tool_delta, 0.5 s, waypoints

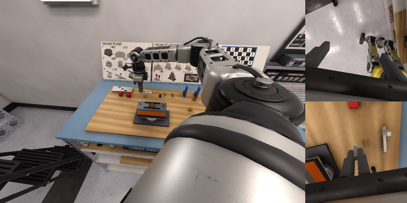R -73 397 512, 0 100 1, 11 -1 99, 9. L -423 112 -207, 0 100 0, 63 0 77, 110. Base. Head -51 45. Camera 499, 0 70 71, 100 0 0

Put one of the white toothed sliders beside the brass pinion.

R457403444501500500491 L500500500
